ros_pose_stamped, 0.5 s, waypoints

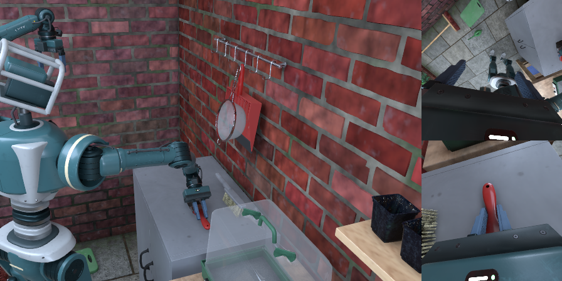R 412 -461 915, -53 -52 -66, -70 71 0, 23. L 386 230 1460, 0 0 -100, 0 -100 0, 110. Camera -785 -998 1844, 84 36 -41, 40 -91 3
right_pose: {position: {x: 0.4118, y: -0.4607, z: 0.9154}, orientation: {x: 0.346, y: -0.844, z: 0.155, w: 0.379}}
right_gripper: {position: 0.0230}
left_pose: {position: {x: 0.3856, y: 0.2303, z: 1.4603}, orientation: {x: 1.000, y: 0.000, z: 0.000, w: 0.001}}
left_gripper: {position: 0.1100}

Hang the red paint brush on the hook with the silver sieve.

right_pose: {position: {x: 0.4115, y: -0.4598, z: 0.9610}, orientation: {x: 0.353, y: -0.842, z: 0.158, w: 0.376}}
right_gripper: {position: 0.0004}
left_pose: {position: {x: 0.3863, y: 0.2291, z: 1.4604}, orientation: {x: 1.000, y: 0.000, z: 0.000, w: 0.000}}
